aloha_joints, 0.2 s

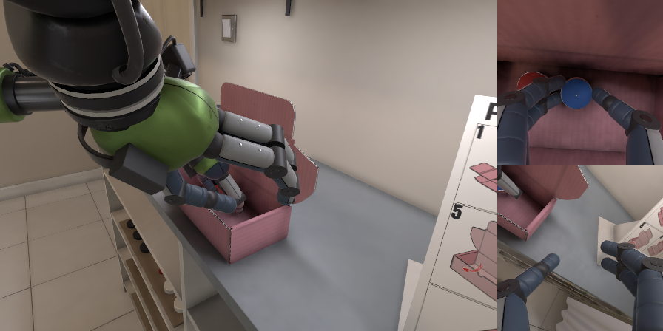R joints 5 -24 137 26 -96 37, 428 -200 173, 75 -5 -66, 44 -71 55, 50, tips 0 -34 145, 12 33 147, -12 33 146. L joints -23 1 92 33 -58 94, 538 -6 25, 45 0 -89, -1 -100 0, 32, tips 0 22 145, 12 -26 147, -12 -28 146. Torso joints 747. Base. Camera 277 -385 313, 56 71 -42, 80 -60 5
[-0.409, 0.019, 1.601, 0.572, -1.004, 1.640, 0.25, 0.000, 0.022, 0.145, 0.012, -0.026, 0.147, -0.012, -0.028, 0.146, 0.080, -0.421, 2.393, 0.453, -1.673, 0.652, 0.40, 0.000, -0.034, 0.145, 0.012, 0.033, 0.147, -0.012, 0.033, 0.146, 0.747, 0.000, 0.000, 0.000]

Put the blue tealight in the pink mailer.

[-0.410, 0.018, 1.602, 0.572, -1.004, 1.640, 0.29, 0.000, 0.025, 0.145, 0.012, -0.028, 0.147, -0.012, -0.032, 0.146, 0.080, -0.421, 2.394, 0.453, -1.673, 0.651, 0.40, 0.000, -0.034, 0.145, 0.012, 0.033, 0.147, -0.012, 0.033, 0.146, 0.747, 0.000, 0.000, 0.000]
